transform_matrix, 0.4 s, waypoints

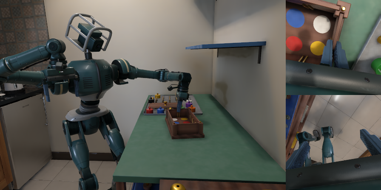R 372 -273 270, 0 0 -100, 0 -100 0, 110. L 416 396 69, -12 -16 -98, -80 60 0, 6. Base. Camera 1240 -488 443, -78 58 -22, 60 80 -5
right matrix: 1.000 -0.001 0.000 0.372 -0.001 -1.000 0.001 -0.273 0.000 -0.001 -1.000 0.270; gripper: 0.110
left matrix: -0.586 -0.802 -0.117 0.416 -0.786 0.597 -0.160 0.396 0.198 -0.002 -0.980 0.069; gripper: 0.006
base: 0.000 0.000 0.000

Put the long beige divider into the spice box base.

right matrix: 1.000 -0.001 0.000 0.372 -0.001 -1.000 0.001 -0.272 0.000 -0.001 -1.000 0.270
left matrix: -0.585 -0.802 -0.120 0.416 -0.785 0.597 -0.163 0.396 0.202 -0.001 -0.979 0.073; gripper: 0.015
